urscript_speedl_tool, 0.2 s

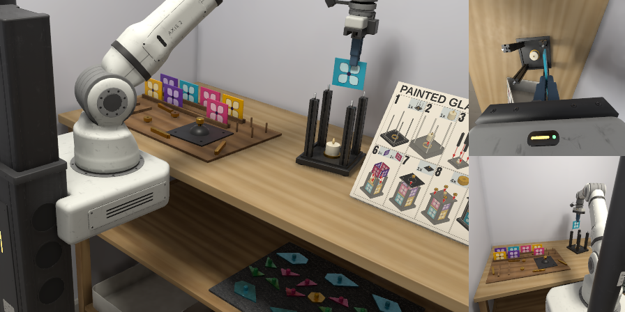R 338 351 1507, 0 100 0, 48 0 88, 3. Base. Camera 626, 2 39 92, 100 -6 0

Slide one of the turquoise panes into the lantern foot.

speedl(in_tool([-0.003, -0.015, 0.048, 0.00, 0.00, 0.00]), a=5)
rq_move(255)
set_base([0.000, 0.000, 0.00])
